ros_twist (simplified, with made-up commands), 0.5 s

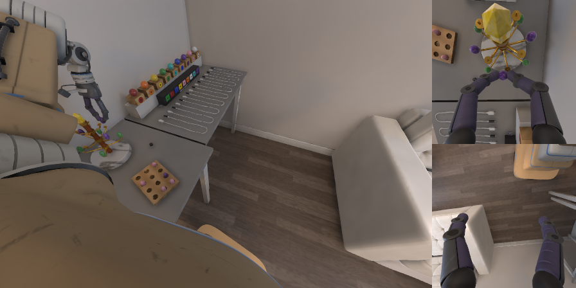R 339 -374 303, 0 0 -100, 0 100 0, 126, tips 0 -74 146, 0 74 147. L 229 707 187, -25 -6 -97, -19 98 -1, 10, tips 0 12 145, 0 -15 146. Base. Head 32 50. Camera 87 43 585, 54 34 -77, 53 -85 0

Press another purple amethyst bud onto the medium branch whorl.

right_twist: {linear: {x: 0.001, y: -0.001, z: -0.001}, angular: {x: 0.00, y: 0.00, z: 0.00}}
right_gripper: {position: 0.126}
right_thumb: {thumb_x: 0.000, thumb_y: 0.000, thumb_z: 0.000}
right_index: {index_x: 0.000, index_y: 0.000, index_z: 0.000}
left_twist: {linear: {x: -0.007, y: 0.011, z: 0.004}, angular: {x: 0.00, y: 0.01, z: -0.01}}
left_gripper: {position: 0.000}
left_thumb: {thumb_x: 0.000, thumb_y: 0.000, thumb_z: 0.000}
left_index: {index_x: 0.000, index_y: 0.000, index_z: 0.000}
cmd_vel: {linear: {x: 0.000, y: 0.000}, angular: {z: 0.000}}
head: {pan: 0.00, tilt: 0.00}
